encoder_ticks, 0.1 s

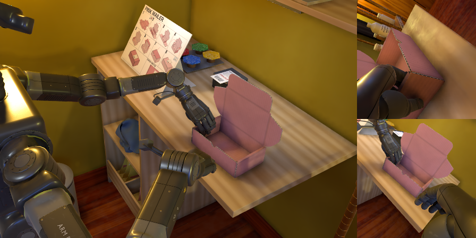R joints 109 92 -102 131 89 -47 20, 374 -281 1093, 8 24 -97, 91 38 17, 80, tips 15 -1 124, 21 94 126, 4 95 126, -13 95 122, -28 96 107. L joints 65 5 -38 37 73 -66 -89, 660 37 933, 37 -7 -93, 6 100 -5, 5, tips 16 -52 123, 21 -71 125, 4 -71 124, -13 -70 121, -28 -82 109. Torso joints 354. Base. Camera -66 -849 1797, 47 67 -58, 83 -55 4
3284,3097,887,3533,3064,1512,2278,80,15,-1,124,21,94,126,4,95,126,-13,95,122,-28,96,107,2789,2101,1611,2464,2876,1293,1036,5,16,-52,123,21,-71,125,4,-71,124,-13,-70,121,-28,-82,109,354,0,0,2048

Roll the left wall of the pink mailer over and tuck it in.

3283,3097,887,3533,3064,1512,2278,80,15,0,124,21,94,126,4,95,126,-13,96,122,-28,96,106,2789,2101,1611,2464,2876,1293,1036,3,16,-51,123,21,-72,125,4,-71,124,-13,-70,122,-27,-82,109,354,0,0,2048
